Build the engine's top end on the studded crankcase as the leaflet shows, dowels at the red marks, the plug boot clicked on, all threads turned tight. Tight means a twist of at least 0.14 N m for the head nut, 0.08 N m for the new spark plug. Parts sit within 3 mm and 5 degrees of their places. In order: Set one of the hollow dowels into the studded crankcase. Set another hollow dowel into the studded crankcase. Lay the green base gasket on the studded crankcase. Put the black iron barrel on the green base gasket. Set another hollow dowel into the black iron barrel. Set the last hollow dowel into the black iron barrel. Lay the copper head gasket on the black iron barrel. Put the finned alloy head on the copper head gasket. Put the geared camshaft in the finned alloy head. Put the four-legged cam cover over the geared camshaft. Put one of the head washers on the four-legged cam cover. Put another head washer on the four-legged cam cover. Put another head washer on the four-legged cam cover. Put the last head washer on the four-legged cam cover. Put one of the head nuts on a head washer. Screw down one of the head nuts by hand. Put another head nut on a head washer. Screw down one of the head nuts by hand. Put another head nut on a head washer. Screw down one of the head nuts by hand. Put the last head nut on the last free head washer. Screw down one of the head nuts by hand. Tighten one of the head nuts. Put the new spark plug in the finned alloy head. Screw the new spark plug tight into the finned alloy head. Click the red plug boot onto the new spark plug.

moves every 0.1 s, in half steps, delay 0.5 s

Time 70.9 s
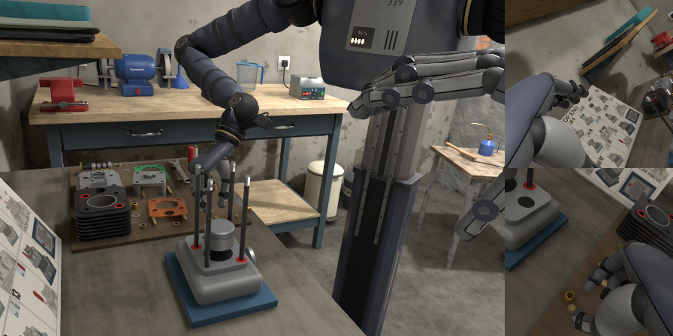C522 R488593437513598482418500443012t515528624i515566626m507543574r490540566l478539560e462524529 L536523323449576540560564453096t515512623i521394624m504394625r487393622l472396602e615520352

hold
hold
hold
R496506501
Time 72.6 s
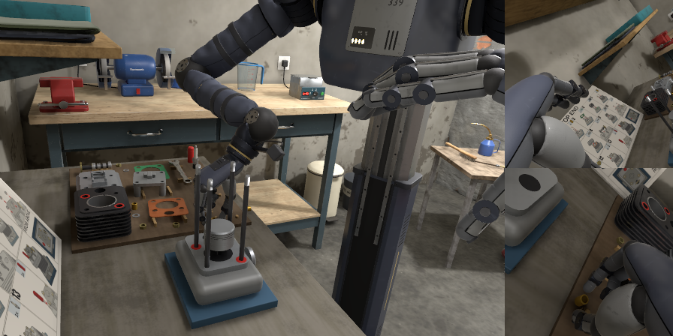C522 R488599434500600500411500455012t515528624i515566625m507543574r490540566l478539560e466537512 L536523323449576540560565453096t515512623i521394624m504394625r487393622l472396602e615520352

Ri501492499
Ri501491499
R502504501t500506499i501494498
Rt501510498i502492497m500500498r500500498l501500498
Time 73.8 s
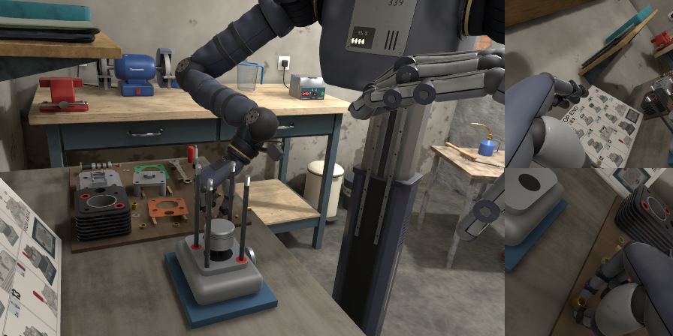C522 R488599434500600500411500455000t515533625i517553625m507543571r490540563l479539558e466537512 L536523323449576540560565453096t515512623i521394624m504394625r487393622l472396602e615520352

R495444482500486500500t501506498i501495498r499501498l500501498e480474490
R494428467500476500500i501496498m500501499r499502500l500501500e471462485
R490416457500468500500t501505499m500501501e470456482
R490410453500464500500m500501502r500501502l500500501e468454482
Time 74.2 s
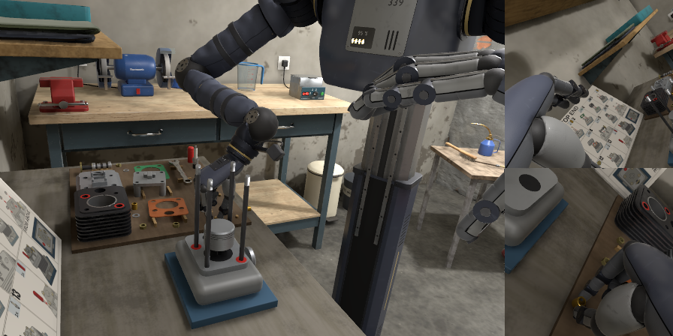C522 R488599434500600500411500455000t515533625i516553626m507543568r491540560l480539555e466537512 L536523323449576540560565453096t515512623i521394624m504394625r487393622l472396602e615520352

R490408453500462500500m500500502l500500501e470452482
R493406454500460500500e472448483
R500408452498458499500e476448478
R508412446498458499500
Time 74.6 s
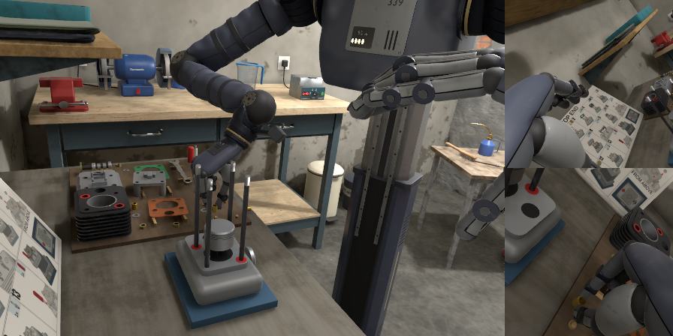C522 R487588430500600500416500446001t515533624i516554626m507544565r490541558l479540553e462532510 L536523323449576540560565453096t515512623i521394624m504394625r487393622l472396602e615520352

R521420440501458498500
R531428434501458498500m500500501
R535440434500460500500
R539452435500464500500
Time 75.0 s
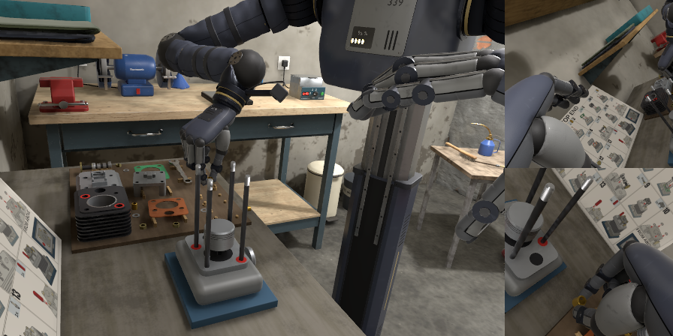C522 R485568420500600500435500424001t515533625i517554625m507544567r490542560l478540554e455522506 L536523323449576540560565453096t515512623i521394624m504394625r487393622l472396602e615520352

R542466433498468499500
R544480434498470499500
R539500441500476500500e517496438
R534516452500484500500t501506498e517502451
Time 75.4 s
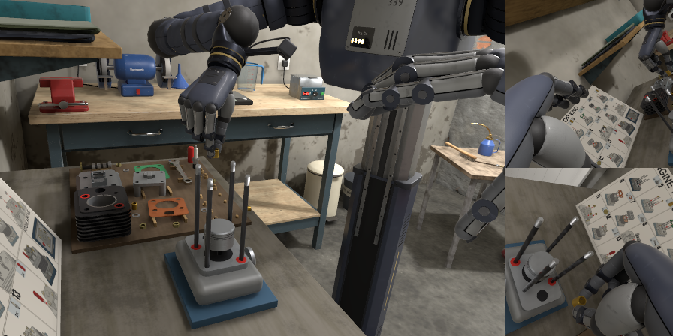C522 R489551407500600500462500408001t515533625i517554625m507544567r490542560l478540554e452513496 L536523323449576540560564453096t515512623i521394624m504394625r487393622l472396602e615520352

R522528471498492499500
R511530487t501505499m500500499
R503518497
hold
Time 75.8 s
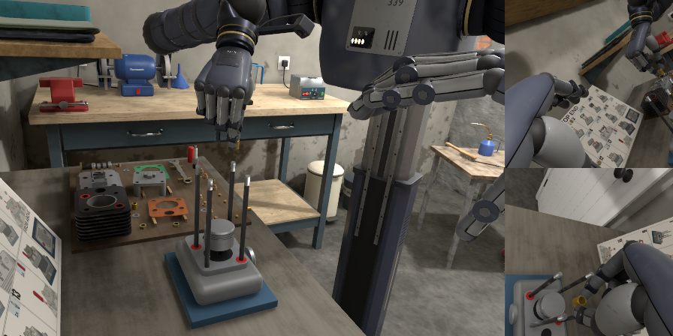C522 R498543393500600500487500401001t515533625i517554625m507544568r490542560l478540554e454511480 L536523323449576540560564453096t515512623i521394624m504394625r487393622l472396602e615520352

R499500502
Rm500500501
R498502499
R495506496
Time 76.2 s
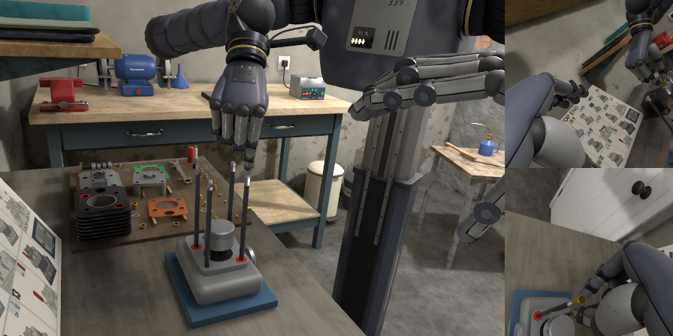C522 R503548385500600500494500400001t516533624i517555626m507544568r490542560l478540554e457513474 L536523323449576540560565453096t515512623i521394624m504394625r487393622l472396602e615520352

R493510496
R494516498
R498522499
R503520499500500508500
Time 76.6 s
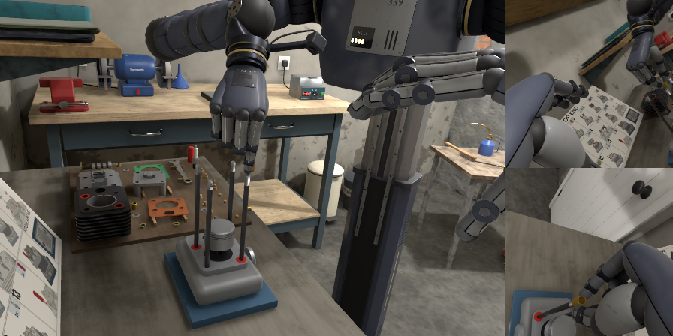C522 R503548385500600500494500400001t516533625i517554626m507544567r490542560l478540554e457513474 L536523323449576540560565453096t515512623i521394624m504394625r487393622l472396602e615520352

R504514499501500517500
R506508500500500525500
R506506500501500530500
R506506500502500532500
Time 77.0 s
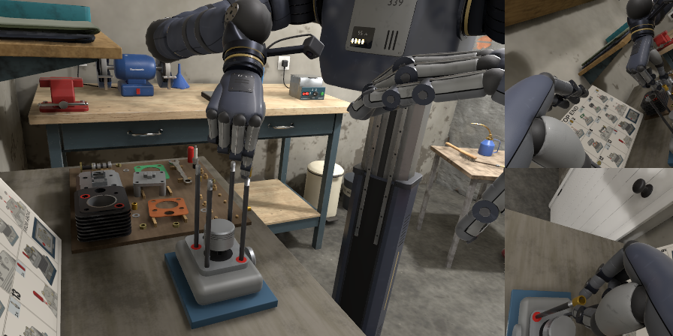C522 R502551384500600500494500400001t516533625i517554626m507544568r490542560l478540554e457514474 L536523323449576540560565453096t515512623i521394624m504394625r487393622l472396602e615520352

R506504500502500532500
R504504499501500530500
R504504499501500530500
R506506502502500532500
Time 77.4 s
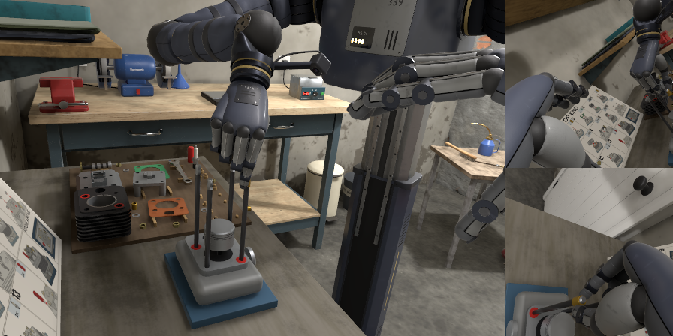C522 R502554384492600500494500400001t516533625i517554626m507544568r490542560l478540554e458515471 L536523323449576540560565453096t515512623i521394624m504394625r487393622l472396602e615520352

R506508502502500532500e520490462
R504508499501500530500e520488464
R506506500501500530500i500496499
R506506500502500532500
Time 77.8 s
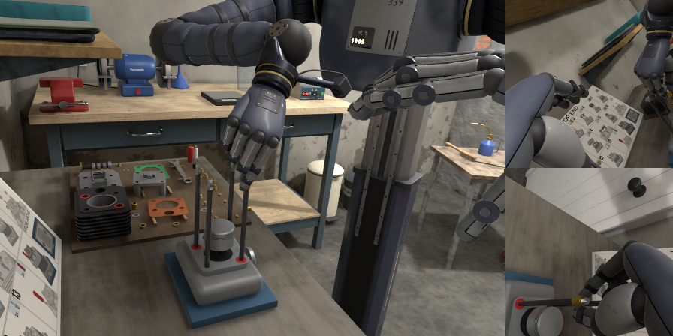C522 R503555384466594501494500400001t516533625i517554625m507544568r490542560l478540554e462514464 L536523323449576540560565453096t515512623i521394624m504394625r487393622l472396602e615520352

R504508499502500532500
R504508499501500530500
R504510501501500530500
R504514501502500526500
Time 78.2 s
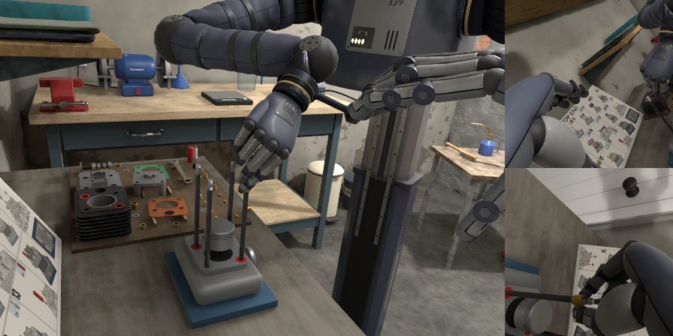C522 R503556384445584503494500400001t516533625i517554625m507544568r490542560l478540554e466512456 L536523323449576540560565453096t515512623i521394624m504394625r487393622l472396602e615520352

R504522499501500517500t500505499i501495499
R504538501501498509500
R502554501
R500560500500500500500e512526502
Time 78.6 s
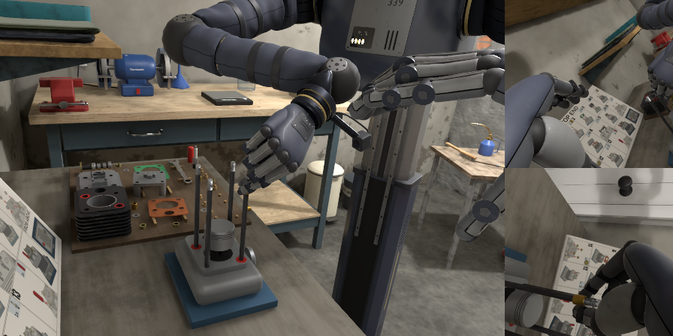C522 R503557384427568504494500400001t516533625i516554626m507544568r490542560l478540554e472512448 L536523323449576540560565453096t515512623i521394624m504394625r487393622l472396602e615520352

R502560501e515524500
R502560501
R502560501t501505498
R502556501t501507498i501494498m500500499
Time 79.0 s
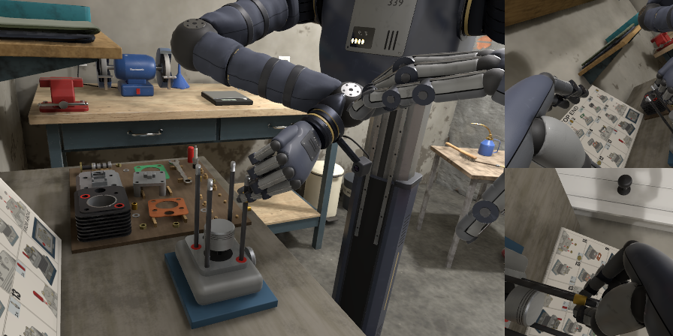C522 R503562384418557505495500400000t515534625i516554626m507544568r490542560l478540554e476514445 L536523323449576540560565453096t515512623i521394624m504394625r487393622l472396602e615520352

R497556501t506507498i501492497m500500498r500500499
R498542499t505508498i501491497m500500497r500501498l500501499
R498524499t504509498m500500497l500501498
R502510501i502491496r500501498
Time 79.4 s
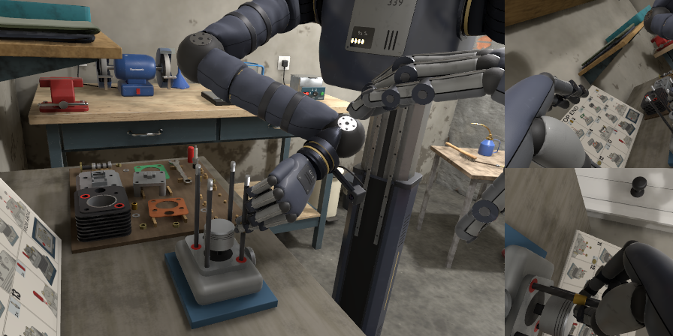C522 R503573384418557505494500400000t515534625i517553626m507544568r490542560l478540554e479520446 L535523323449576540560565453096t515512623i521394624m504394625r487393622l472396602e615520352

Rt502506498i501495498
Rt500502499i500498499m500500501r500499500l500500501
R502500501t500499500i500501500r500500501
Rt500497500i500502500r500500501
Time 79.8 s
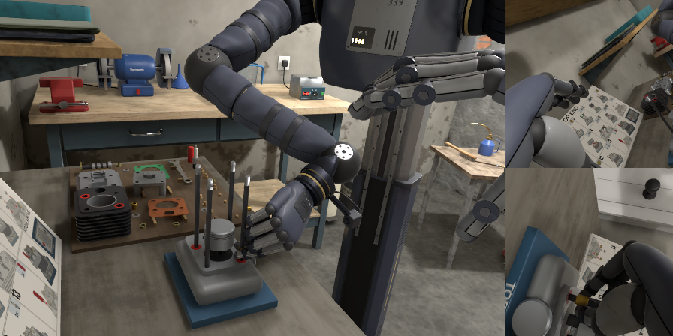C522 R504585384418557505494501400000t514535624i516554626m507544567r490542559l478540554e482526447 L536523323449576540560565453096t515512623i521394624m504394625r487393622l472396602e615520352

Rt501496500i500503500
Rt500496500i499504500
Rt500495500i498510500m500499503r500498503l501498503
Rt500498500i499509500m500499505r500499504l501499503
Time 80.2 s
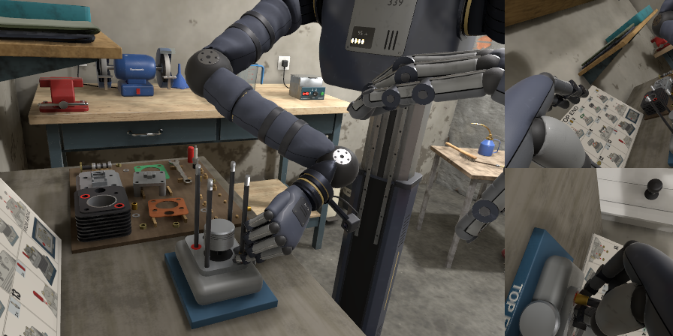C522 R503587384418557505495500400000t515535624i516554626m507544564r490542557l478541552e482527447 L536523323449576540560565453096t515512623i521394624m504394625r487393622l472396602e615520352

Rt500501500i499505500m500500504l500500503
Ri500501500m499501504r500501503l500500503
Rm500500502r500500502l500500502
Rm500500502r500500502
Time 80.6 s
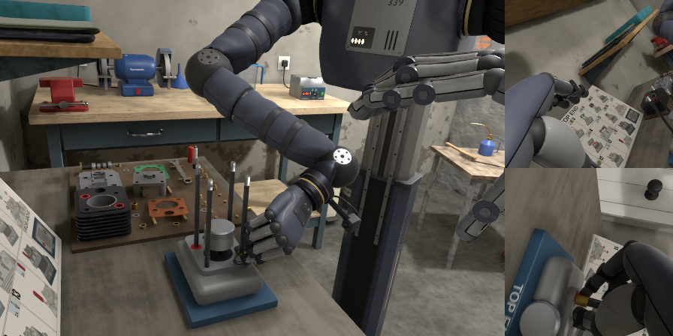C522 R504587384418557504495500400004t515531624i516556625m507544565r490542558l478541553e482527447 L536523323449576540560565453096t515512623i521394624m504394625r487393622l472396602e615520352

Rm500500502l500500501
Rr500499501
Rm500500502r500499501
Rl501499501
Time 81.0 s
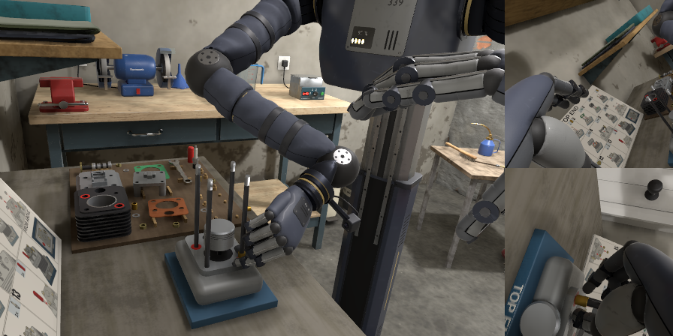C522 R504587384418557504495500400010t515529624i515564625m507544570r490541563l478540557e482527447 L536523323449576540560565453096t515512623i521394624m504394625r487393622l472396602e615520352

R500496500r500500501
R500492500
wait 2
Rt500504500i500496500
Rt500505500i500495500
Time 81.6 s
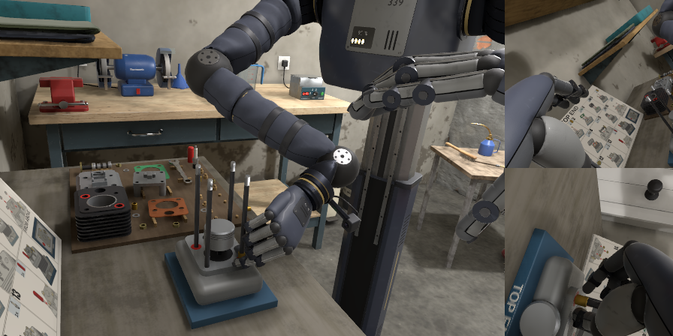C522 R504587384418557504495500400009t515530624i515564626m507544574r490540565l479539559e482527447 L536523323449576540560565453096t515512623i521394624m504394625r487393622l472396602e615520352

Ri500495500
Rt501504500i501494500
Rt501499500i501494500
Ri501494500
Rt500499500i501494500
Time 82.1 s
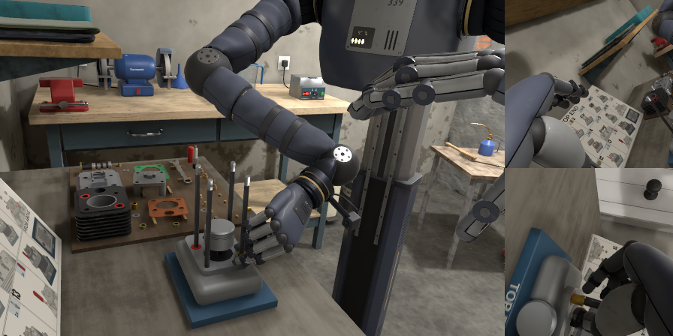C522 R504586384418557505495500400009t515530624i515564626m507544574r490541566l479539560e482526447 L536523323449576540560565453096t515512623i521394624m504394625r487393622l472396602e615520352

Rt500506498i500496498m500500499l500500499
Rt500508499i500496498m500500497r500500497l500500498
Rl500500497
Rt501507498i501498498m500500497
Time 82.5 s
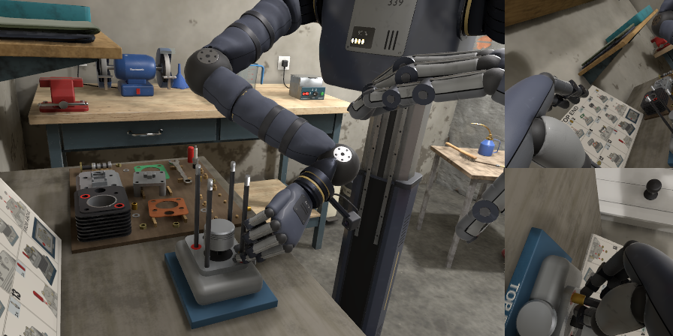C522 R504586384418557505495500400001t515534625i516556626m507544574r490541566l479539560e482526447 L536523323449576540560565453096t515512623i521394624m504394625r487393622l472396602e615520352

Rm500500497r500500497l500500498
Ri501497498m500500497l500501498
Rt501506499i500495498m500500497
R501496498t502507499i501493498m500500497r499501498l500501498e497490495
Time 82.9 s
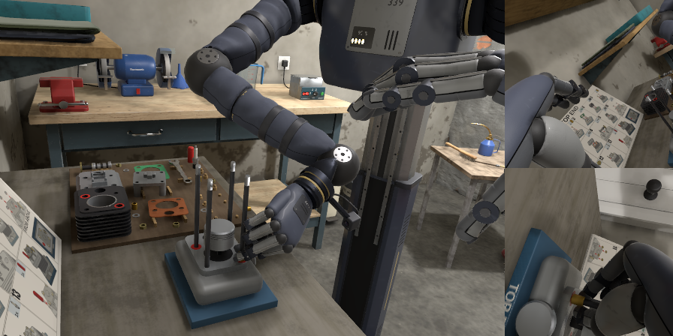C522 R503586384418557504495500400001t515533625i516553626m507544573r490541565l479539559e482526447 L536523323449576540560565453096t515512623i521394624m504394625r487393622l472396602e615520352

R498492499t501508498i501492497m500500497r499501498l500501498
R500496500t501504499i500496499m500501498r500501498
R502506501i500498499m500501500
R502510501m500500501l501500500
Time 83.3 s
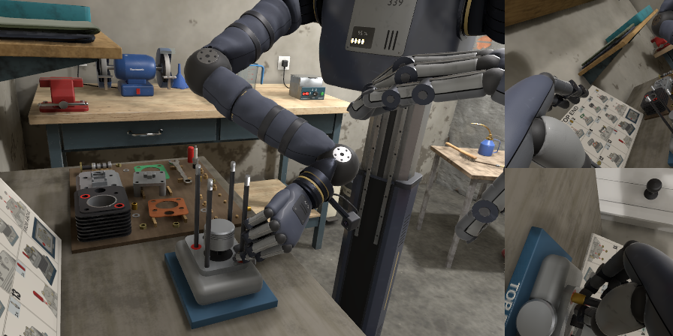C522 R503586384418557505495500400000t515535624i517554625m507544569r491540561l479539556e482526447 L535523323449576540560565453096t515512623i521394624m504394625r487393622l472396602e615520352

R500508500m500499502r500500501
R500506500l500499501
Rt501503499i500498499l500500501
Rt501501500i500499500m500501499r500500499l500501500
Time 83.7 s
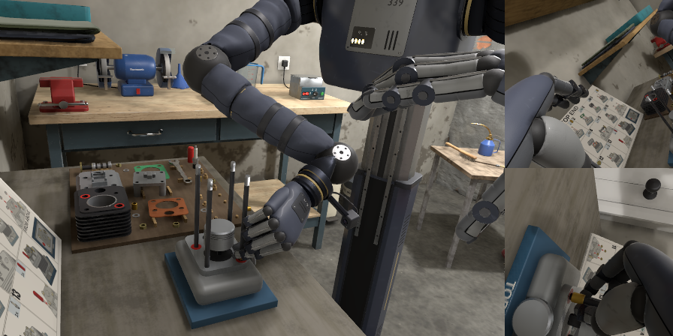C522 R503586384418557504495500400000t515536624i517552625m507544566r490541559l478541554e481525447 L536523323449576540560565453096t515512623i521394624m504394625r487393622l472396602e615520352

Rt500499500i500501500l500501499
Rt501498500i500502500
Rt500496500i499504500
Rt500495500i499505500
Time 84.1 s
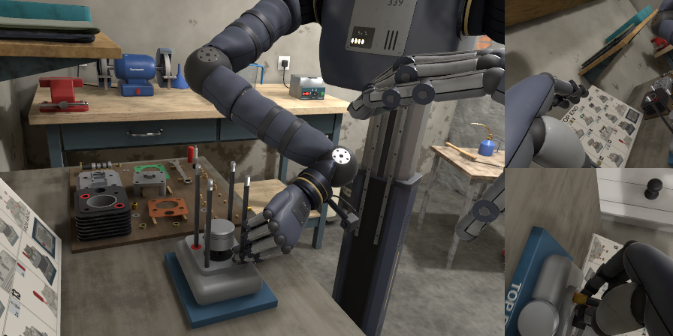C522 R503587384418557504495500400000t514535624i516553625m507544567r490541559l479541554e482526447 L536523323449576540560565453096t515512623i521394624m504394625r487393622l472396602e615520352

Rt500496500i499509500m500499503r500500502l501498503
Rt501498500i499510500m500499505r500500504
Rt501500500i499506501l500500503
Ri500501501m500499504r499500503l500500503
Rm499500502l500500502
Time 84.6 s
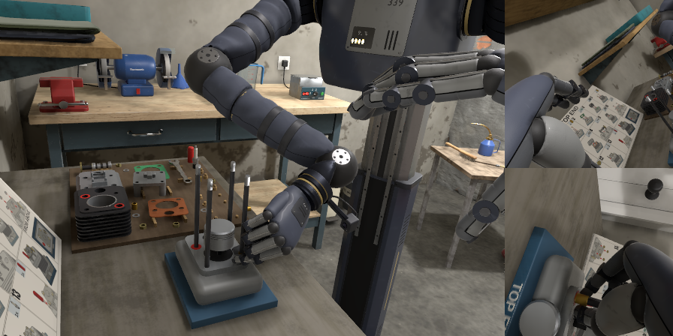C522 R503587384418557504495500400002t514533624i516555625m507545566r490541559l478541553e482526447 L536523323449576540560565453096t515512623i521394624m504394625r487393622l472396602e615520352

Rm499500502r500500502
Rr500500502l500500501
Rm500500501
Rr500499501
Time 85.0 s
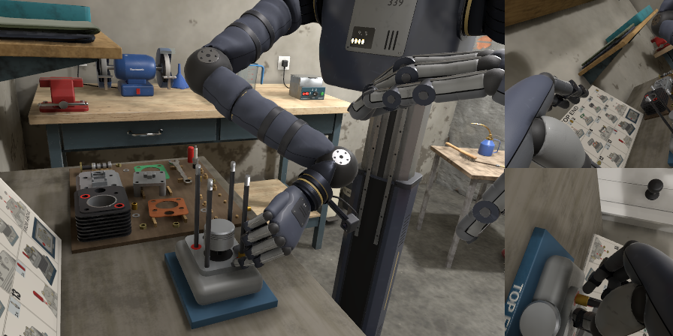C522 R503588384418557504495500400010t515530624i515565625m507544571r490541562l479540556e482526447 L536523323449576540560565453096t515512623i521394624m504394625r487393622l472396602e615520352

R500498500r500499501l501499501
R502496501
R504494501
R504494501
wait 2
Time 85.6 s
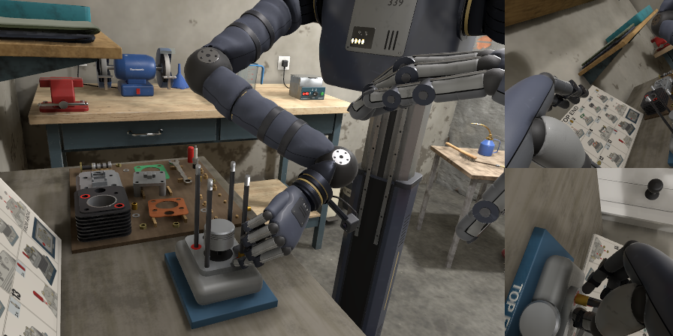C522 R503587384418557504495500400009t515530624i516564626m506543574r490541565l478540559e482526447 L536523323449576540560565453096t515512623i521394624m504394625r487393622l472396602e615520352

Rt500504500i500495500
Rt500505500i500494500
Rt500505500i500494500
Rt500505500i501494500
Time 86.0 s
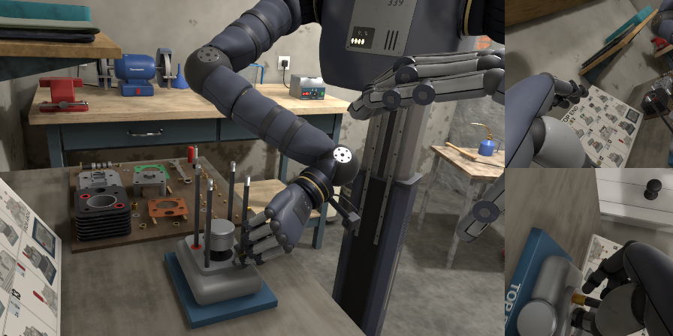C522 R503587384418557504495500400009t515530624i516564626m506543574r490540566l479539560e482525447 L536523323449576540560565453096t515512623i521394624m504394625r487393622l472396602e615520352

Rt500500499i501494500
Rt500499499i501494499
Rt501505499i501495498l500500499
Rt501508499m500500497r500500497l500500498
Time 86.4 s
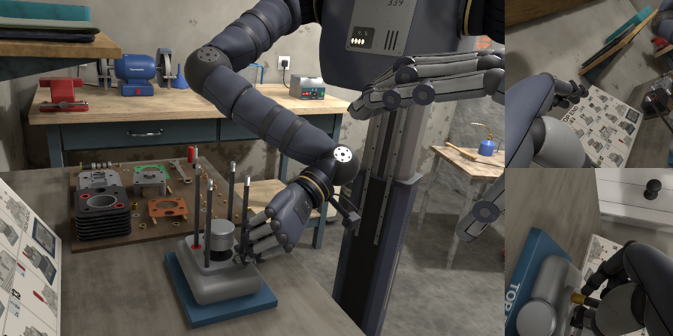C522 R504586384418557505495500400003t515533625i516559626m506543574r490540566l479539560e482525447 L536523323449576540560565453096t515512623i521394624m504394625r487393622l472396602e615520352

Rl500500497
Rm500500497r500500497
Rm500500497r500500497l501501498
Ri500495498l501501498
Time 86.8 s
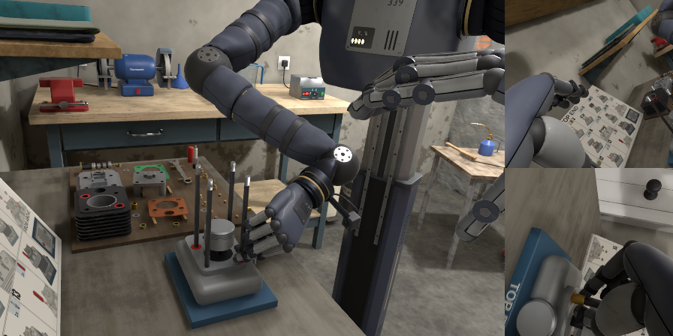C522 R504586384418557504495500400001t515533624i516554626m506543574r490540566l479539560e482525447 L536523323449576540560565453096t515512623i521394624m504394625r487393622l472396602e615520352

Rm500500497r500501498l500501498
Rt501507498i501494498m500501498r500501498
R501496496t501508497i501494498m500501498r500501498l500501498
R501494496t501509497i501493498m500500497r500501498
